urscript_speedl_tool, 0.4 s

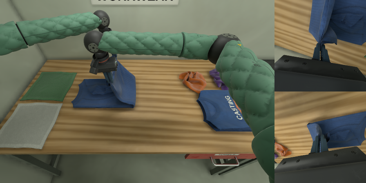R -137 478 496, 14 99 -1, -99 14 0, 5. L -140 476 721, 21 98 0, -98 21 0, 4. Base. Head 0 48. Camera 1504, 0 75 66, 100 0 0

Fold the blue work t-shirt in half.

speedl(in_tool([0.001, 0.190, 0.021, 0.08, -0.02, 0.00]), a=5) # right
rq_move(239) # right
speedl(in_tool([0.001, 0.193, 0.004, 0.11, 0.00, 0.00]), a=5) # left
rq_move(255) # left
set_base([0.000, 0.000, 0.000])
set_head([0.00, 0.00])
